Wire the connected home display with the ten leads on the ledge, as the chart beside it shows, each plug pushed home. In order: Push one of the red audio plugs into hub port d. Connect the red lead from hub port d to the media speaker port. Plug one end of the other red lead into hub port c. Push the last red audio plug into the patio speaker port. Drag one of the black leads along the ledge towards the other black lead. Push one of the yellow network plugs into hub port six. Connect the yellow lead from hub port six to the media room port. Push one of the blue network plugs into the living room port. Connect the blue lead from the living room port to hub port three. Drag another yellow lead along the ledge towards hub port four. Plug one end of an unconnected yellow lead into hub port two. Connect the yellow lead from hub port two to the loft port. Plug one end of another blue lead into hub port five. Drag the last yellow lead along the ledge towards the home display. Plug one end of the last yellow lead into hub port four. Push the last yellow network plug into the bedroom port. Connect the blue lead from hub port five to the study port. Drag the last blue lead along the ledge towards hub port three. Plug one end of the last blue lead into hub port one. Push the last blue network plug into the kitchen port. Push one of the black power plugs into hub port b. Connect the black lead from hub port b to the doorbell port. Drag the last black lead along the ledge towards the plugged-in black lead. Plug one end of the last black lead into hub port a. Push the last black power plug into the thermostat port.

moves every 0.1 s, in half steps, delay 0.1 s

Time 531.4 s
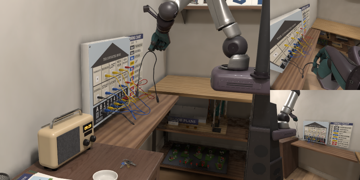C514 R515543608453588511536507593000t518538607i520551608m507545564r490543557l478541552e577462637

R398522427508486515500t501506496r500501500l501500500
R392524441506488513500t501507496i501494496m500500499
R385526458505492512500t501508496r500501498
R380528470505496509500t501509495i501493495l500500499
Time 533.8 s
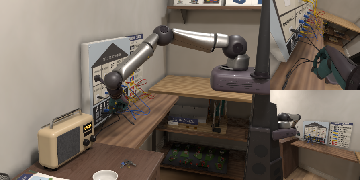C514 R480624611475596513551501586000t517539607i519551608m507545564r490542557l478541552e534525629

R591584542492498485500
R590582541492498485500t501506497i501495497
R586580539492498485500t501505497
R579576537492498485500i501496497m499500501r500499501l501500501
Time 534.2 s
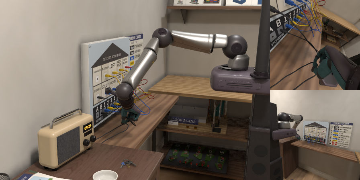C514 R493637616482598509550501586000t517539607i519551608m507545563r490543556l478541551e534529637

R570568534494498487500m499500502
R563562529494500487500r500499502
R555552523495500488500l500500501
R547546520496500490500
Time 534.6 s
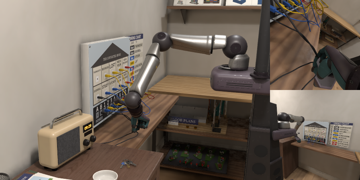C514 R505648621490599505550501587000t517539607i519552608m506544565r490542558l479541552e535534642

R537536518498498491500
R529530514498498494500
R519518510m500500501
R511508503499500499500
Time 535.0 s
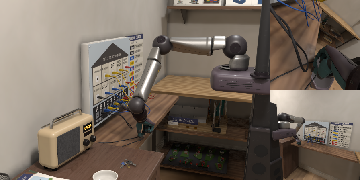C514 R511655624494600504549500587000t517539607i519552608m506544565r490542559l478541553e535538644

hold
hold
hold
hold
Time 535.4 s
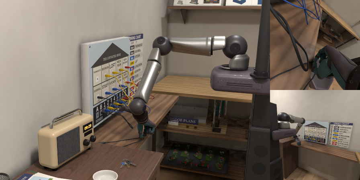C514 R512655624495600503549500587000t517539607i519552608m506544566r490542559l478541553e535538644

hold
R501500504
R502500506
hold
